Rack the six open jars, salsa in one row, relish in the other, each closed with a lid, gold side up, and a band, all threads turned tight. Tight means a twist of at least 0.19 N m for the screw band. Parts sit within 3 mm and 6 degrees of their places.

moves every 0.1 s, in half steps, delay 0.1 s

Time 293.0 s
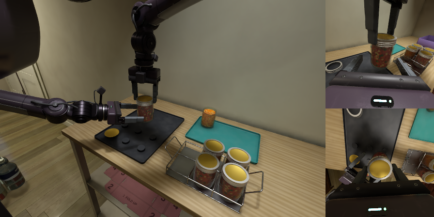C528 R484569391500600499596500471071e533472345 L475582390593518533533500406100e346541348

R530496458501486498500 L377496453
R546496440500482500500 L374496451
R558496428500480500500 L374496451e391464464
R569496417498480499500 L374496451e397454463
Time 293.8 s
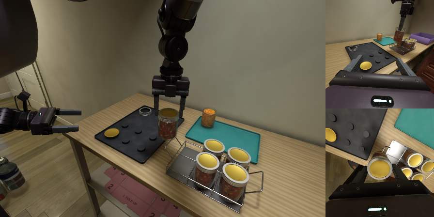C528 R508569361499600500600501497071e526449313 L421581371593518533533500406100e298526332

R548500441500480497500 L454500485
R537510455500478500500 L479500491
R527520468500480500500
R515532481498484499500
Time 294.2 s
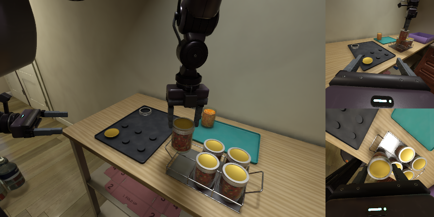C528 R518571349500600500599500513071e520442305 L413581368593517532533500406100e291521327

R503540490500486500500 L498500499
R498550496500490500500
R497558498
R497558498e527546534
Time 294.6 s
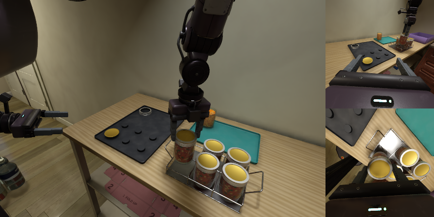C528 R519582348500600500598500522071e524446310 L413581368593517532533500406100e291521327

R500550497e521542529
R498540496e516532525
R498530496
R497518498
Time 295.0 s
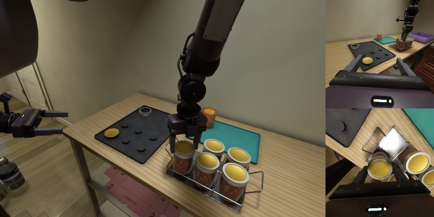C528 R519594348500600500598500522071e530455317 L413581368593518532533500406100e291521327

R497508498
R497502498
R500498497
hold
hold
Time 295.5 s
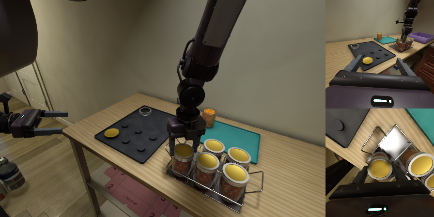C528 R519596348500600500598500522071e531458319 L413581368593517532533500406100e291521327

R500500497500500500517
hold
hold
hold
hold
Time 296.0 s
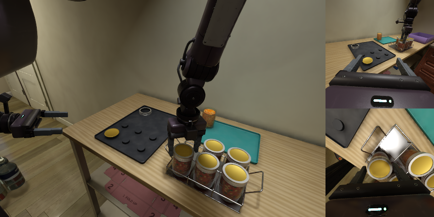C528 R519596348500600499598500522086e531458319 L413581368593517532533500406100e291521327

hold
R497490498
R497474498
R494450501500496500500
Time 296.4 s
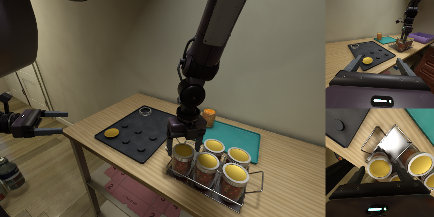C528 R519595348500600499598500522088e531457319 L413581368593517532533500406100e291521327

R489426504500492500500
R467434517501480498500
R428468541500464500500e506506512
R403500557500454500500
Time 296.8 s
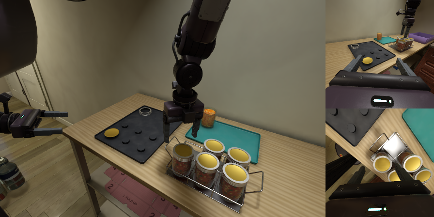C528 R514582351501600500594500533088e526449313 L413581368593517532533500406100e291521327

R397518564500448500500
R397526564500446500500
R398526563500446500500
R396526559500446500500
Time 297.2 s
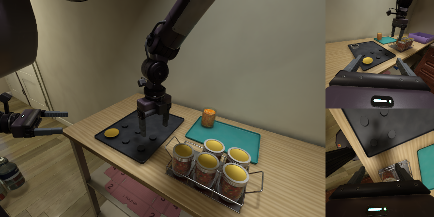C528 R491587366500600500574500568088e533462329 L413581368593518532533500406100e291521327

R395526558500446500500
R395524560500446500500
R397524562502446501500
R397526562502448501500e437576608
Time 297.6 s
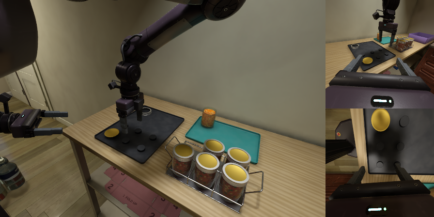C528 R468592380500600500540500592088e530483355 L413581368593517532533500406100e291521327

R397526562500448500500e422566607
R404526555500446500500
R417528545500446500500
R444528530503454500500
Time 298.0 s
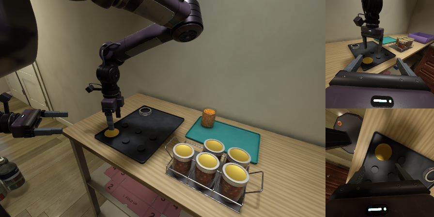C528 R447599394500600499499501600088e515498377 L413581368593517532533500406100e291521327

R474530510502468501500
R496524499500482500500
R501510498
hold
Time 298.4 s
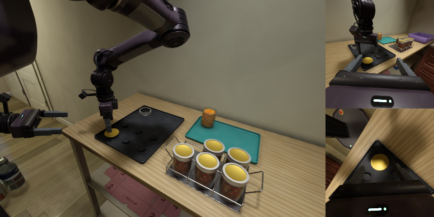C528 R442605397501600500478500597088e507503383 L412581368593517532533500406100e291521327

R498498499502500501500
hold
hold
R502520497
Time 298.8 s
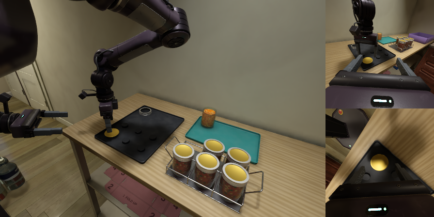C528 R442605397500600500478500597088e507503383 L412581368593517532533500406100e291521327

R502540497
R501546498
R500540500
R500522497
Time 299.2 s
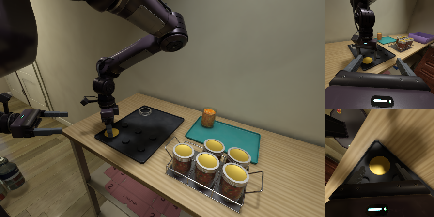C528 R442613397500600500478500597088e506506383 L413581368593517532533500406100e291521327

R500504497
hold
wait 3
R500500500
hold
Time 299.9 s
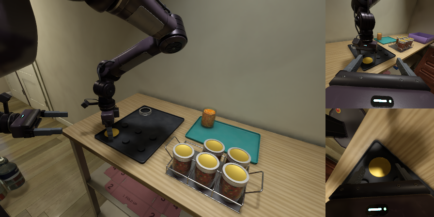C528 R442615397500600500478500597088e505508383 L413581368593517532533500406100e291521327

hold
hold
R500498497500500500476
hold
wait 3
